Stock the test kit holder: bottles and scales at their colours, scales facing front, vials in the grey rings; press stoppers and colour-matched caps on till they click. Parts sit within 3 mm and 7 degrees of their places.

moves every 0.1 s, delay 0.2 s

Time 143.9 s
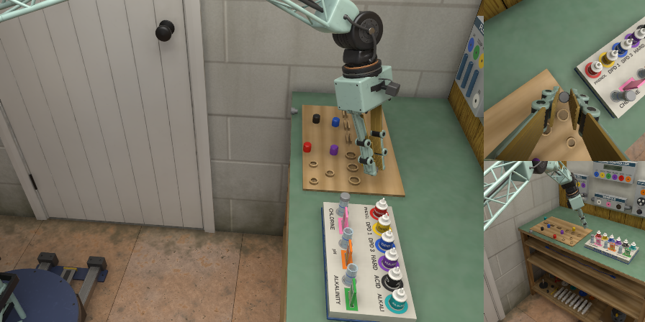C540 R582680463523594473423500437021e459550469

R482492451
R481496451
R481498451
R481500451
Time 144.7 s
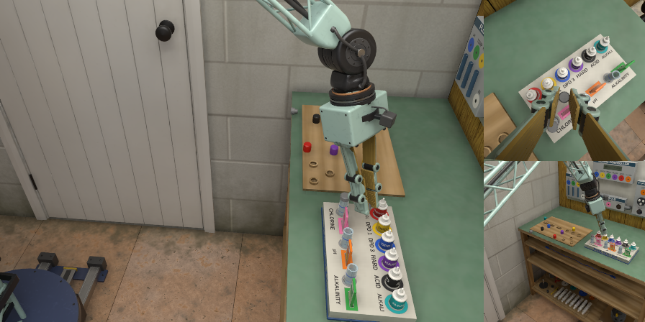C540 R566674421522594474423501437021e453525444

R482501453
R483502455
R486502464
R491503475
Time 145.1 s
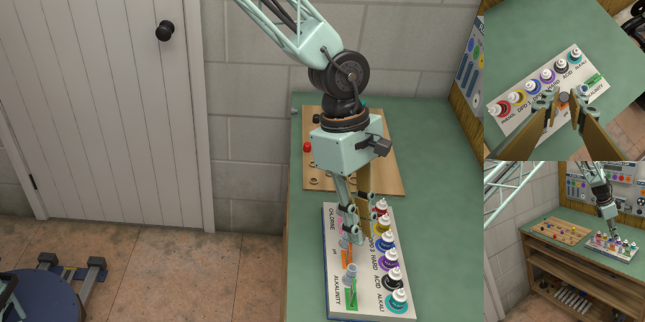C540 R559674400522594474423500437021e450520431

R494504485
R497503492
hold
R500501500
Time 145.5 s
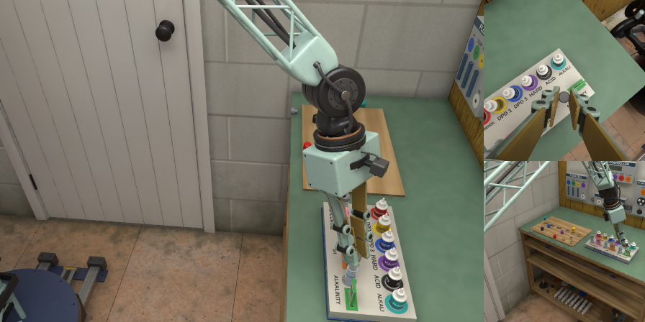C540 R555675390521594474423500437021e448518423

hold
hold
R500501500
R500503500501500500500
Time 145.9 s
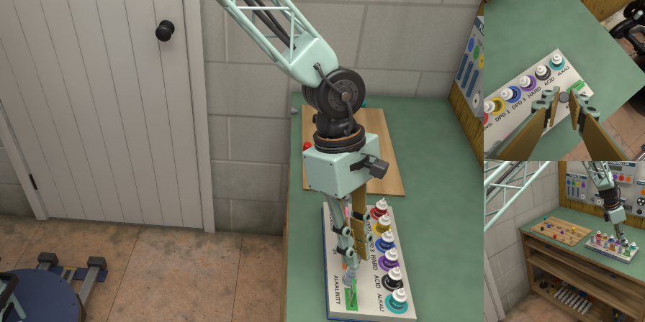C540 R555676389521594473422500437021e448519423

R500506500
R500507500
R500507500
R500506500
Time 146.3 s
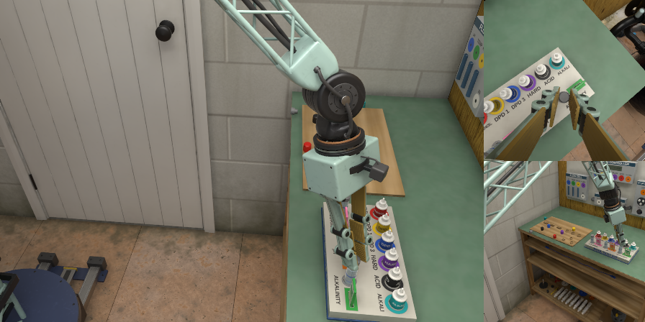C540 R555678389521594474422500437021e449520422

R500506500
R500507500
R500509500
R499510500
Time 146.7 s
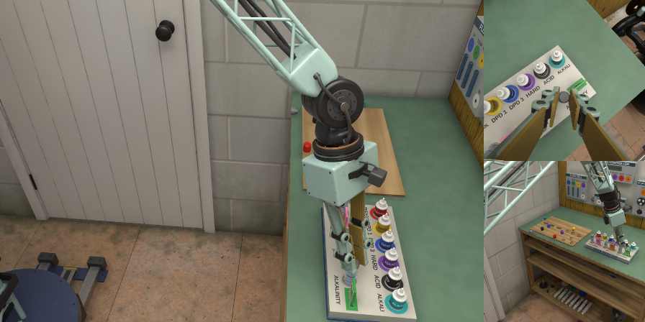C540 R555681389521594474422500437021e450521422

R499513500
R499514500
R499515500
R499514500
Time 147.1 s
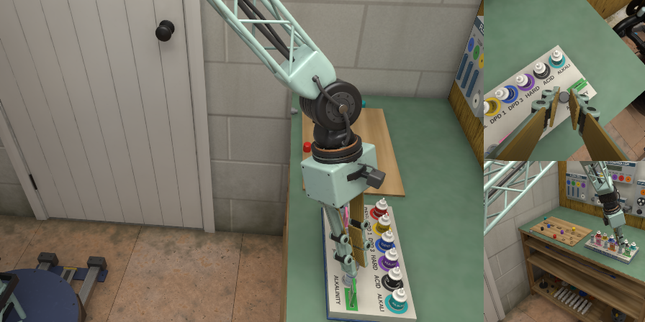C540 R555681389522594474422500437021e450522422

R499510500
R499506500
R499501500
R500496500
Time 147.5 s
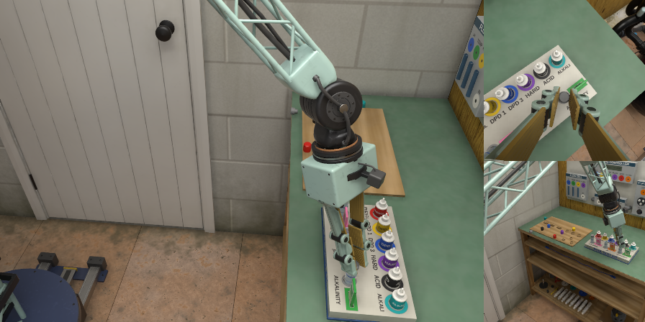C540 R555681389522594473422500437021e450522423

R500494500
R500494500
hold
hold
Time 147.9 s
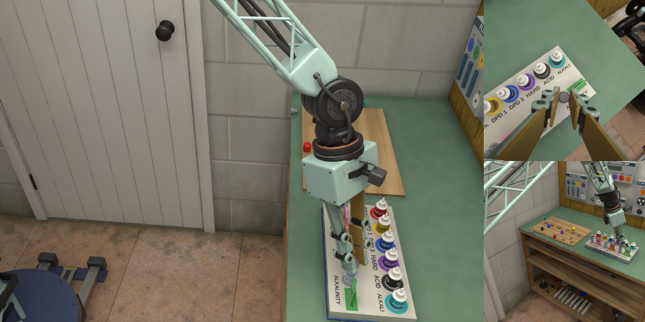C540 R555680389521594474422500437021e450521422

hold
R500502500
R500504500
R500505500
R500504500500500500510
